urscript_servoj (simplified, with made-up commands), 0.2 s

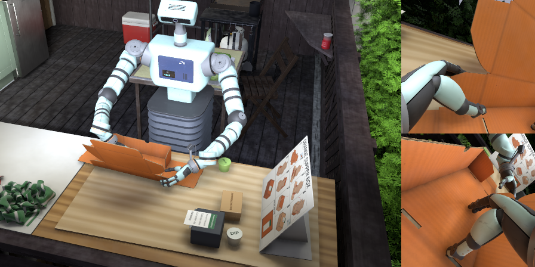R joints 61 20 -30 50 108 -97 -42, 570 -77 22, 1 2 -100, -6 100 2, 81, tips 12 -8 103, 18 89 104, 3 90 105. L joints 48 37 -37 59 122 -38 25, 642 143 54, 3 -93 -38, -99 -7 10, 56, tips 13 -5 105, 18 -74 106, 3 -74 105. Torso joints 303. Base. Camera 1994 647 1263, -80 -21 -56, -28 96 4
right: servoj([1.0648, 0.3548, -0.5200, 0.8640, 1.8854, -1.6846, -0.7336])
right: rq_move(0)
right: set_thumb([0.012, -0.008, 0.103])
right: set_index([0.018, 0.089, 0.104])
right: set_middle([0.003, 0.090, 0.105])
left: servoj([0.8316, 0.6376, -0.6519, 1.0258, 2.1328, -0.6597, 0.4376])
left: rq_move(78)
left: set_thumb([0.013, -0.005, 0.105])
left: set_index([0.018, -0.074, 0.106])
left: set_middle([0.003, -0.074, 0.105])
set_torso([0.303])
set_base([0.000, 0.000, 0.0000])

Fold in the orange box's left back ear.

right: servoj([1.0718, 0.3407, -0.5313, 0.8237, 1.8689, -1.6848, -0.7529])
right: rq_move(35)
right: set_thumb([0.009, -0.006, 0.103])
right: set_middle([0.004, 0.081, 0.107])
left: servoj([0.8660, 0.5803, -0.6531, 0.9836, 2.1466, -0.7151, 0.4155])
left: rq_move(95)
left: set_thumb([0.013, -0.009, 0.105])
left: set_index([0.018, -0.072, 0.106])
left: set_middle([0.003, -0.072, 0.105])
set_base([0.000, 0.000, 0.0006])
